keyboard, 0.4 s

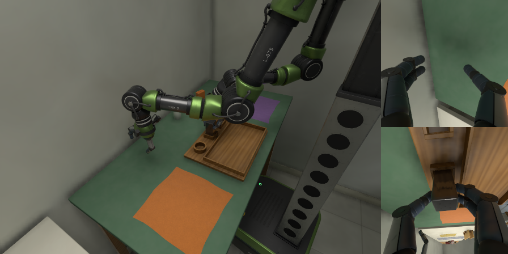R 66 595 778, -17 94 -30, 86 -1 -51, 35, tips 0 -26 145, 12 26 146, -12 26 146. L -242 566 635, -36 88 31, 66 48 -57, 75, tips 0 47 146, 12 -46 147, -12 -46 147. Base. Camera 1467, -3 61 79, 100 5 0

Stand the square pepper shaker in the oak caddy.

R> f10 w1 x15
